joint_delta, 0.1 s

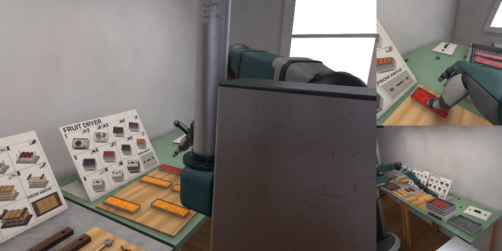R joints -53 74 67 -10 53, 486 627 110, -17 57 -80, 97 23 -4, 35, tips 15 13 124, 15 81 125, 6 44 74. Torso joints 832. Base. Camera -466 -52 548, 81 53 -26, 56 -83 2

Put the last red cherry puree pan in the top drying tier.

R493560458434536501t500500500i500500500m500500499 B500500500
